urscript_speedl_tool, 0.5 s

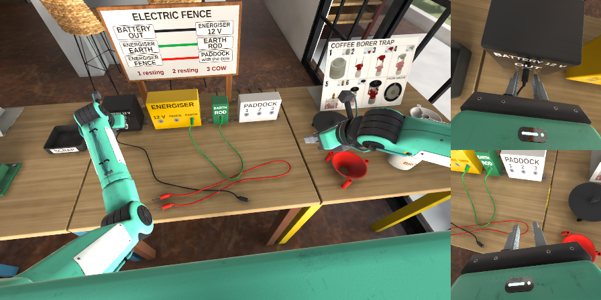R 274 488 418, -27 78 56, 89 -1 45, 29. L -440 628 597, -7 82 57, 99 0 12, 29. Base. Camera 691, 0 80 60, 100 0 0

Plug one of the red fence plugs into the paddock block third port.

speedl(in_tool([0.025, -0.193, 0.067, 0.35, -0.02, -0.47]), a=5) # right
rq_move(189) # right
speedl(in_tool([-0.050, 0.009, -0.190, -0.12, 0.03, 0.17]), a=5) # left
rq_move(189) # left
set_base([-0.001, 0.000, 0.001])
